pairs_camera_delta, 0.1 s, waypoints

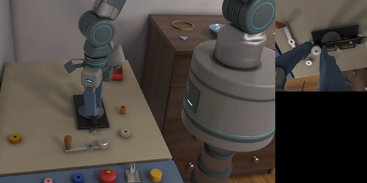R -126 40 1025, -8 81 58, 20 -55 81, 27. Base. Camera 652, 10 -85 -52

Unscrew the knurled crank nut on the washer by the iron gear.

position x=+6 y=-1 z=+2 rotation rx=-1.1 ry=+13.5 rz=+8.2 grip=+10 | base forward=+0 left=+0 turn_left=+0.0
